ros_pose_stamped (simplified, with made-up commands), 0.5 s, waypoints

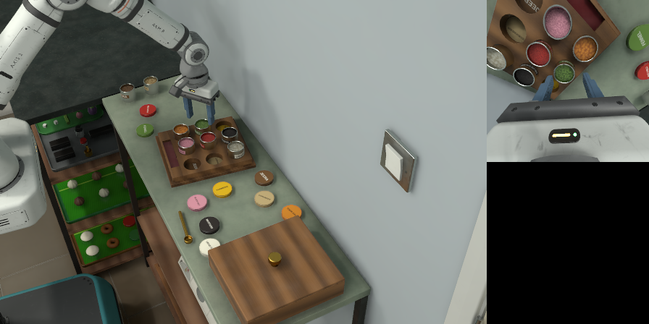R 619 70 73, 1 0 -100, -68 73 -1, 58. Base. Camera 319 -1281 1186, 22 70 -68, 94 -33 -4
pose: {position: {x: 0.6190, y: 0.0696, z: 0.0728}, orientation: {x: -0.364, y: 0.931, z: -0.001, w: 0.005}}
gripper: {position: 0.0583}
base: {forward: 0.0000, left: 0.0000, turn_left: 0.000}

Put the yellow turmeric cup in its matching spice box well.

pose: {position: {x: 0.6492, y: 0.2743, z: 0.0830}, orientation: {x: -0.365, y: 0.929, z: 0.017, w: 0.052}}
